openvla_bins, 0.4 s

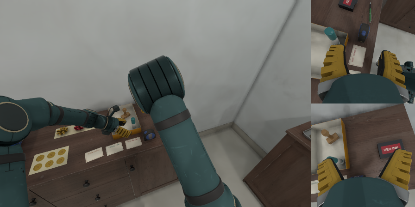R -11 25 810, -20 11 97, 96 -19 22, 87. L -154 127 730, 69 32 65, 44 52 -73, 63. Camera 716, 0 -76 -65

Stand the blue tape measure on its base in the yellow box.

199 141 100 129 132 133 255 178 140 164 132 129 157 181
